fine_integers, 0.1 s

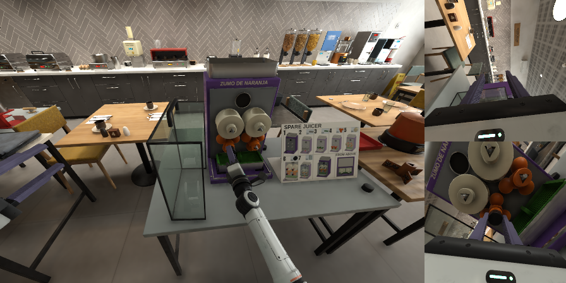R 688 -44 181, 98 18 0, 8 -43 -90, 39. L 431 484 343, 99 -11 2, -1 2 100, 61. Base. Head 4 36. Camera 156 6 622, 81 5 -59, 7 -100 0
68767,-4420,18088,-15682,8013,-14083,3887,43068,48387,34278,12365,11247,11200,6150,0,0,0,673,6290

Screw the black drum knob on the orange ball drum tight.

69086,-4698,17892,-12866,10774,-10790,2984,43150,48343,34282,12377,11246,11204,6150,-1,-1,0,669,6290
